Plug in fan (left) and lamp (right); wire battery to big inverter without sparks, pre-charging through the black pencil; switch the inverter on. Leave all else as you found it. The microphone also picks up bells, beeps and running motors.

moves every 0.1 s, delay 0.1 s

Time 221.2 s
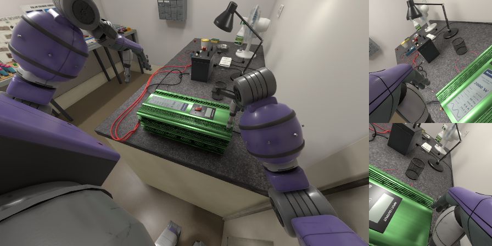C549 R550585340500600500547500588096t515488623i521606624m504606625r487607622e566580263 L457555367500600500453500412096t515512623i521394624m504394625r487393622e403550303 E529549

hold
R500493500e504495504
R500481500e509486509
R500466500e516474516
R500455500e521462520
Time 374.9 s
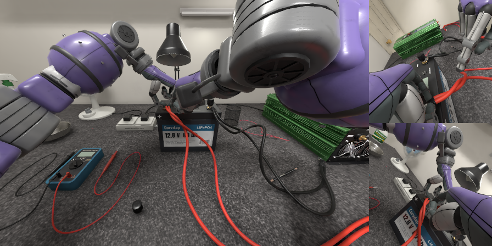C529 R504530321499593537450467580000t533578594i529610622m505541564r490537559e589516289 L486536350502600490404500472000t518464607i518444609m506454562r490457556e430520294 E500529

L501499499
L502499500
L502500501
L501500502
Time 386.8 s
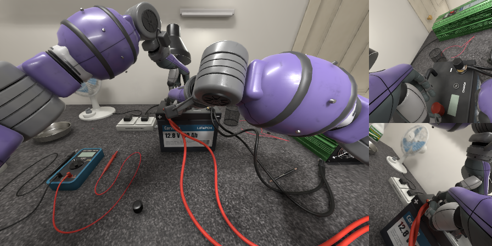C529 R497539338496592540451464579000t533578594i529610621m505541564r490537559e584524294 L496528362499600500431499427032t515477624i524429626m506430625r490460566e437513294 E500529

L500514502t500493499i500504499m500503499r500500499
Ri499487504 L500510501t500498500i500502500m500502500
L500506501t500493498i500504499m500503499
Lt500502501i500499501m500500501
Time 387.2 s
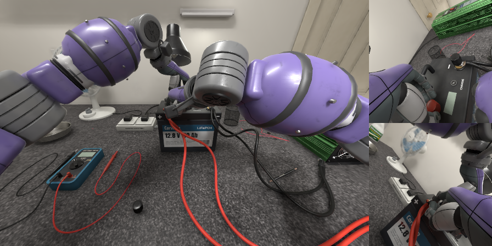C529 R497539338496592540451464579000t533578594i529610621m505541564r490537559e584524294 L496533362499600500432499427025t515473624i524432625m506432625r490460566e435515294 E500529

Lr500500501
Lt500501501i500501500m500501501
Lt500495500i500507500m500505500
Lt500494500m500505500
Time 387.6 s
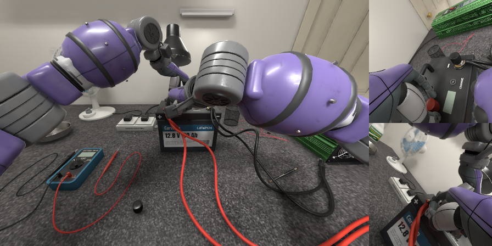C529 R497539338496592540451464579000t533578594i529610621m505541564r490537559e584524294 L496533362499600500432499427025t515473625i524433626m506433626r490460566e435516294 E500529

Lt500495500i500506500m500505500
Lt500499500i500502500m500501500
Lt501487495i499507497m500506497r500500498
Lt503473490i498513495m499512494r500500497
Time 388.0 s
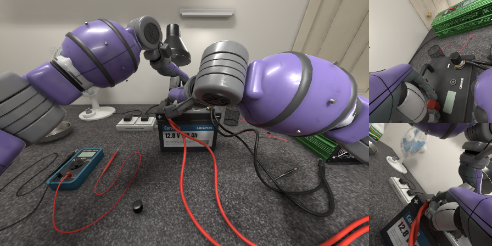C529 R497539338496592540451464579000t533578594i529610621m505541564r490537559e584524294 L496533362499600500432499427018t515470625i524438626m506437626r490460566e435515294 E500529

Lt504465484i497517493m499516492r500500497
Lt504467485r500500497
R501507502 Li497518493m500516492r500500497
Lr500500497
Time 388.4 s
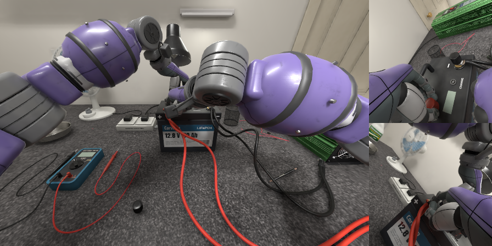C529 R497539338496592540451464579000t533578594i529610621m505541564r490537559e584524294 L496533362499600500432499427013t515467624i524439625m505438625r490460562e435516294 E500529

Lr500500497
Ri498488504
Lm499517492r500499497
hold
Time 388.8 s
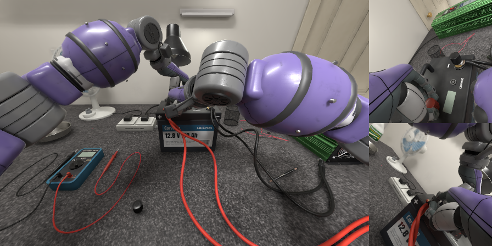C529 R497539338496592540451464579000t533578594i529609622m505541564r490537559e584524294 L496533362499600500432499427013t515467624i525440625m507438625r490460559e435516294 E500529

L500499501
L500494500t505468485r500499499
Ri499489503 L499487497e498490496
L492484493501501499500
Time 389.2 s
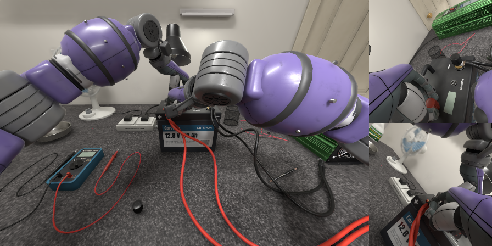C529 R497539338496592540451464579000t533578594i528609622m505541564r490537559e584524294 L496532361499600500432499427013t515467624i526440625m507438625r490458557e435515294 E500529

L483485489501502499500
R501506502 L477492487501503499500r500499499
R501507502 L475497487501503500500
Ri499489503 L481504491500503500500
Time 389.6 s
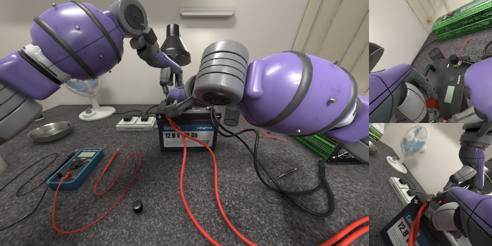C529 R497539338496592540451464579000t533578594i529609622m505541564r490537559e584524294 L489526356500600502430501429013t515467624i526440625m507438625r490457556e428513292 E500529

L491508496
L497507499
Ri499490503
Lt506468485i495517493
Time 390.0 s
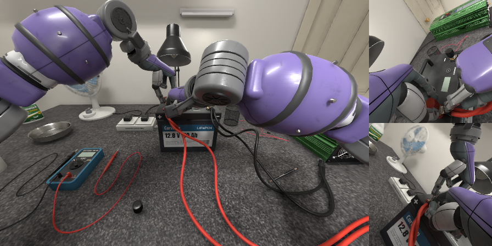C529 R497539338496592540451464579000t533578594i529609622m505541564r490537559e584524294 L485528354500600502428501431013t515467624i526440625m507438625r490457556e422515290 E500529

hold
hold
L500503502
Ri499490502 L500505502
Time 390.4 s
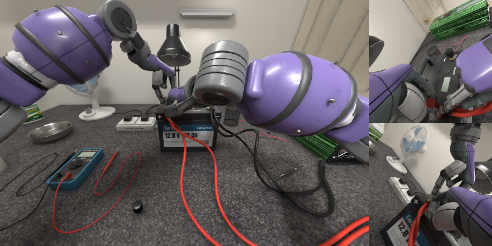C529 R497539338496592540451464579000t533578594i529609622m505541564r490537559e584524294 L485529354500600502428501431014t516467624i524439625m507438625r490457556e422515290 E500529

L500506502
L500506501
R501506501i498489503 L500506501
Ri498488503 L500505500500502500500
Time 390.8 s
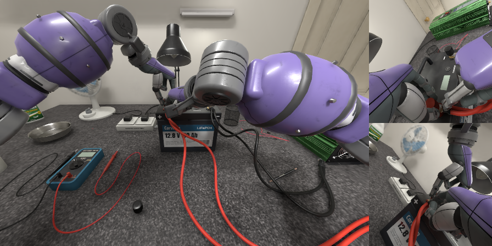C529 R497539338496592540451464579000t533578594i529610621m505541564r490537559e584524294 L485530354500600502428502430014t516467624i524440625m507438625r490457556e422517290 E500529

Ri499488504 L500506501500508501500
R501507502 L500506501500515501500
L500506501499518500500
Ri499489504 L500506501499519500500
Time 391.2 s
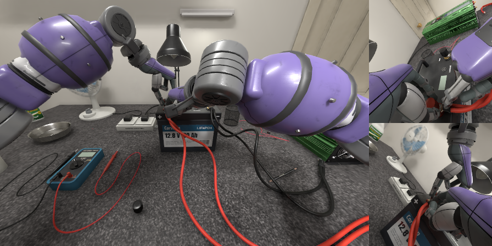C529 R497539338497592540451464579000t533578594i529610621m505541564r490537559e584524294 L485530354501600503419502442013t516467624i524439625m507438625r490457556e423517290 E500529

L500506501499520501500
L500506501499519501500
Ri499490503 L500506501499512500500
hold
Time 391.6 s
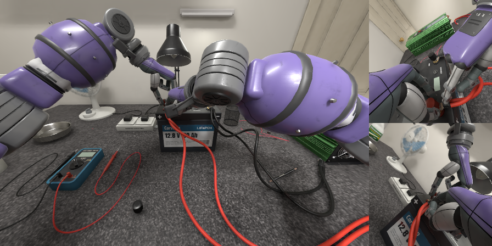C529 R497539337496592540451464579000t533578594i529610622m505541564r490537559e584524294 L484530354501600502407502465013t517467624i524439625m507438625r490457556e427518292 E500529

R501507502
hold
L501505500
L501503500
L501502500
Ri500490503 L501500500
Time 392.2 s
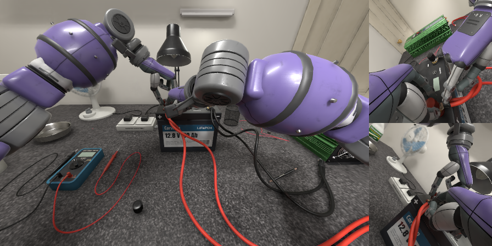C529 R497539337496592540451464579000t533578594i528610622m505541564r490537559e584524294 L484530354501600502406502466013t518467624i524439625m507438625r490457556e428518293 E500529

L500498500t502468485m498515493
Ri500490502
hold
hold
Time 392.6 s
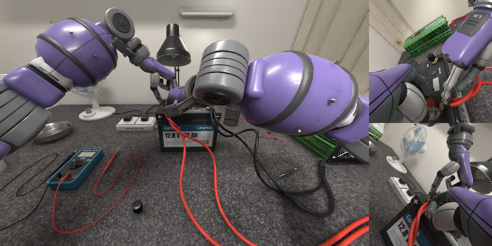C529 R497539337496592540451464579000t533578594i529610621m505541564r490537559e584524293 L484530354501600501406501466013t517467624i524439625m505439625r490457556e429518293 E500529

Ri499490503
R501506501i499489503 L500500501
hold
Ri498489504
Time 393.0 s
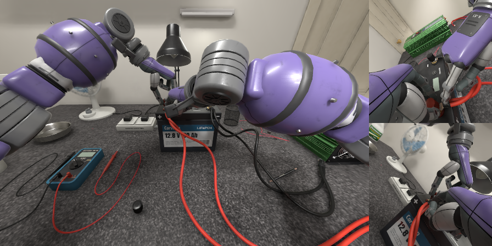C529 R497539337497592540451464579000t533578594i529610621m505541564r490537559e584524293 L484530354501600502406502466013t517467624i524439625m504439625r490457556e429518293 E500529

hold
Lt501468486m501515493
hold
hold
hold
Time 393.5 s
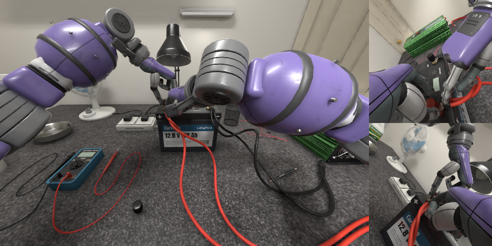C529 R497539337497592540451464579000t533578594i529610621m505541564r490537559e584524294 L484530354501600502406502466013t517467624i524439625m506438625r490457556e429518293 E500529

R501505501 Lt501469486m500514493
R504498494i499490503 Lt500485495i499509497m500507497
R509490486 Lt500501500i500499500m499500500
R522482481 Lm500499500
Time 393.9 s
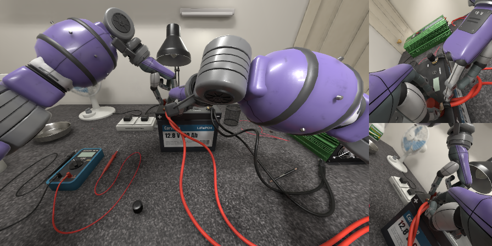C529 R498538335498592538450466580000t533578594i528604623m505541564r490537559e584524293 L485530354501600501406502466014t517468624i524439626m506438625r490457556e429518292 E500529

R534478483498500499500i501505499 Lt500501500i499498500m500498500
R537477501493499499500i501509497 L501498500500496500500t500501500i499498500m500498500
R531479523487497498500 L501495500500492500500t500503500i500497500m500497500
R526480538483497498500i500504498 L500495501500487500500t499507500i500494500m500494500r500502504
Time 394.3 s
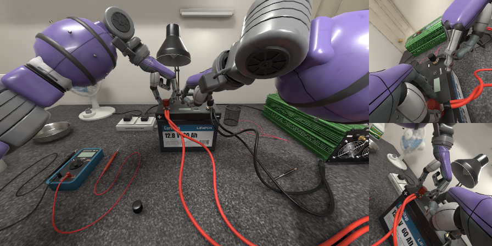C529 R512529333499595532449472581000t533578594i529607622m505541564r490537559e593520288 L485529354501600502407502462020t517471624i523436626m505436625r490457556e428518293 E500529

R522483542483497498500 L499498501500484500500m501496500r500503506
R519485540484497498500i500501500 L500499500500482500500t499503500r500502508
R517486535486497498500e476483509 L500499500499482500500t499500500
R515489529489498499500 L500498500499481500500r500500504
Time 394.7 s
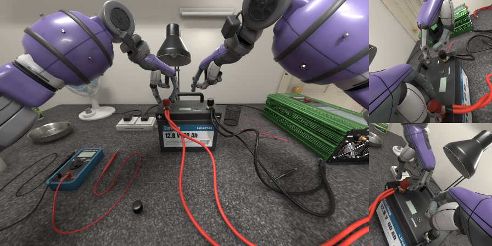C529 R520522349501600507444494583000t533578594i529610621m505541564r490537559e588516290 L485528354501600502419501442031t516477624i523430626m506431625r490460563e425517291 E500529

R511492521493499499500 L500498500500482500500
R506496512496500499500 L501498500500482500500
L500499500500482500500r500500501
L500499499500482500500e498491497
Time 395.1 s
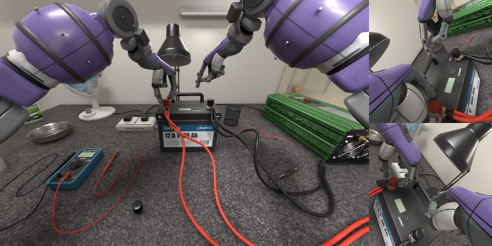C529 R524519356503600497443504582000t533578594i529610621m505541564r490537559e579511292 L485528354500600501440501420030t515476624i523430626m506431625r490460566e423515289 E500529

L500498499500482500500
L500498500500482500500
L501498500500481500500
R500500501 L501499500500481500500
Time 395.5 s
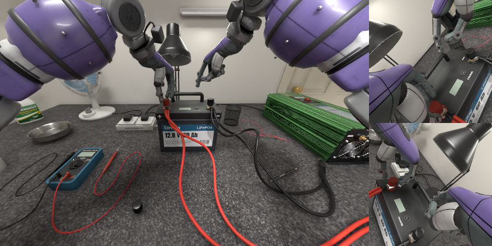C529 R524519356503600498443504582000t533578594i529610621m505541564r490537559e579510292 L485526354500600501464501407030t515476624i523430626m506431625r490460566e423511288 E500529

L500499500500482500500
R500500500 L500499500500482500500
L501499500500482500500
L501498500500482500500
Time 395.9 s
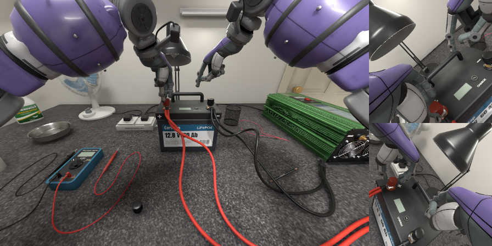C529 R524519356503600498443503582000t533578594i529610621m505541564r490537559e579510292 L485526354500600501487501401030t515476624i523430626m506431625r490460566e425509289 E500529

L500498500500482500500
L500499500499482500500e512490501
L500499500499482500500
L500498500500482500500
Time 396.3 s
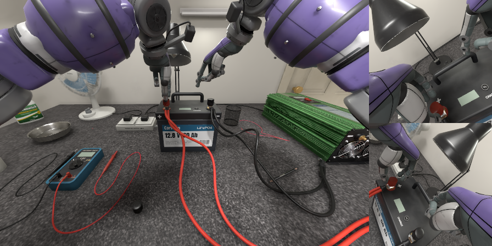C529 R524519356503600498443503582000t533578594i529610621m505541564r490537559e579510292 L485525354500600500517500402030t515476624i523430626m506431625r490460566e431505290 E500529

L500499500500482500500
L501499500500481501500
L500498500500481501500
L500498500500482500500
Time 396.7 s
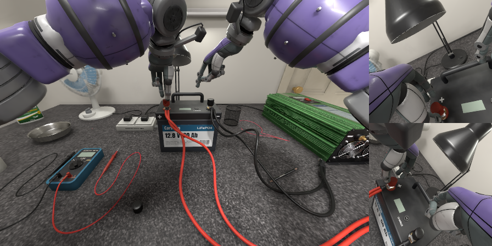C529 R524519356503600498443503582000t533578594i529610621m505541564r490537559e579510292 L485525354499600500541500409030t515476624i523430626m506431625r490460566e436503291 E500529

L500499500500482500500e517490499
L501499500500484500500e516487497
L500498500500485500500
L500499500499488500500e514493499
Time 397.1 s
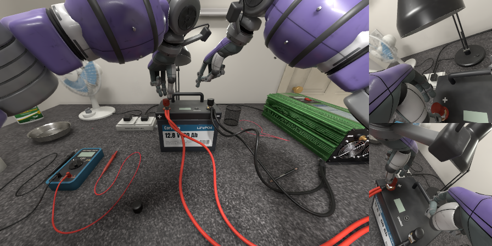C529 R524519356503600498443504582000t533578594i529610621m505541564r490537559e579510292 L485524354500600500562500422030t515476624i523430626m506431625r490460566e443499290 E500529

L500501500500491500500t500499500i500502500m500501500
L500506500i500501500
L500512500500499500500
L500513500
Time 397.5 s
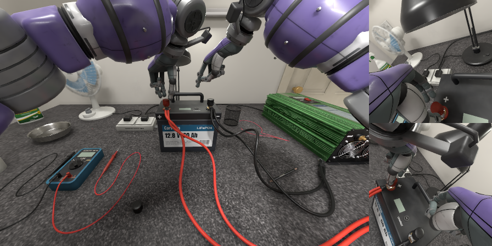C529 R524519356503600498443503582000t533578594i529610621m505541564r490537559e579510292 L485526354500600500570500429029t515475624i523431626m506432625r490460566e446498290 E500529

L500511500
L500506500
hold
hold
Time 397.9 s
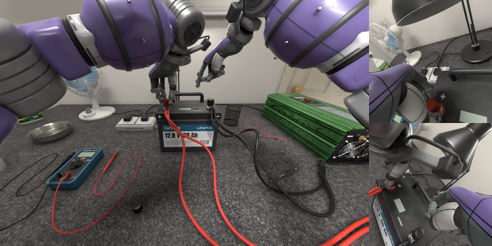C529 R524519356503600498443503582000t533578594i529610621m505541564r490537559e579510292 L485529354500600500570500429028t515475624i523431626m506432625r490460566e445501291 E500529

Lt500497500i500504500m500503500
Lt500495500i500506500m500505500
Lt500495500i500506500m500505500
Lt500495500i500505500m500505500
Lt500498500i500502500m500501500
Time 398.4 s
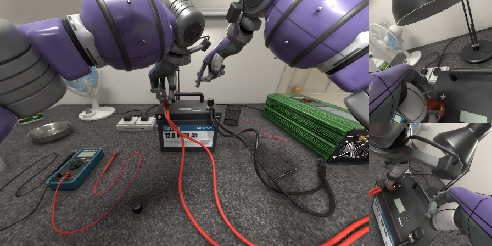C529 R524519356503600498443503582000t533578594i529610621m505541564r490537559e579510292 L485529354500600500570500429019t515471625i524437626m506436626r490460566e445501291 E500529

Lt501488496i499507497m500506497r500500499
Lt502476491i498513495m499512494r500500497
Lt503472488i498515494m499514493
Lt503471487i498516494m499515493r500500497
Lt502478491i498512495m500511495r500500497
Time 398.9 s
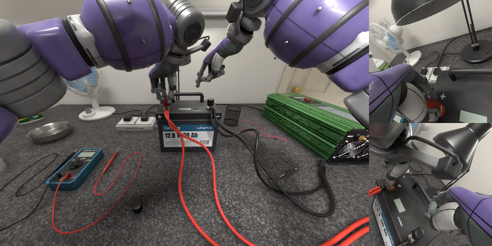C529 R524519356503600498443503582000t533578594i529610621m505541564r490537559e579510292 L485530354500600500570500429014t516468624i524439625m506438625r490460564e445501291 E500529

Lt501480492i498512496r500500497
Lt501481493i497511496m500510496r500500497
Lr500499497
hold
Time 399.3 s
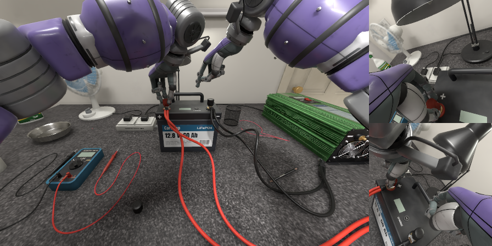C529 R524519356503600498443503582000t533578594i529610621m505541564r490537559e579510292 L485530354500600500570500429015t516468624i524439625m506438625r490460560e445501291 E500529

Lt501481494i499510497m499509496r500499498
L500499499r500499498
L500498499
Lt501482493m500509496r500499499
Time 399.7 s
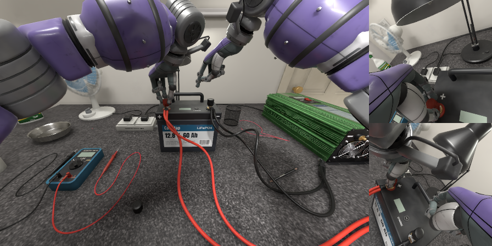C529 R524519356503600498443503582000t533578594i529610621m505541564r490537559e579510292 L485530354500600500570500429015t516468624i524439625m506438625r490458557e445501291 E500529

Lt501483494
Lt501481493i498511496m500510496
Lt502478491i497513495m500511495
Lt502475490i497514495m500512495
hold
Lm499513494
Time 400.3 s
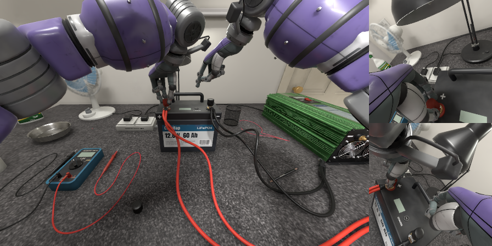C529 R524519356503600498443503582000t533578594i529610621m505541564r490537559e579510292 L485529354500600500570500429014t516468624i524439625m506438625r490457556e445501291 E500529

Rt500499501
Rt499489513i499499501m500498508
Rt495463528i497498502m500503531r500501502
Rt490436530i496497503m500531555r500501504
Rt486430517i496496502m501565550r500502506
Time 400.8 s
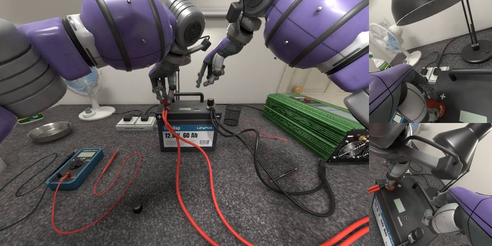C529 R524519356503600498443503582004t530556616i527609623m506539586r490538560e579510292 L485529354500600500570500429014t516468624i524439625m506438625r490457556e445501291 E500529

Rt487445501m501561526r500502506
Rt492469495m501534503
Rm500512499
hold
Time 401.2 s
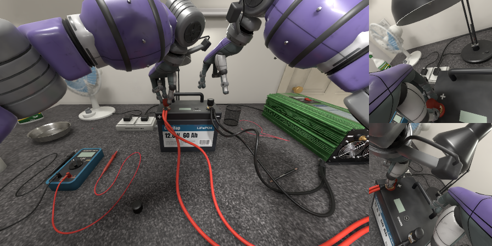C529 R524519356503600498443503582096t516489623i523604625m506604625r490540566e579510292 L485529354500600500570500429014t516467624i524439625m506438625r490457556e445501291 E500529

hold
Lt502477491m500512495
hold
R500500500500499500500t500503501i500498501m500497500 L500499499500501500500t502478491i498513495m500511495
R500500500500497500500t500508502i500492501m500492500 L500500499500508500500t501482493i498511496m500509496e492497498
R500501499500494501500t500511501i500489500m500488500 L500501499500517500500t500486495i498509497m500507497
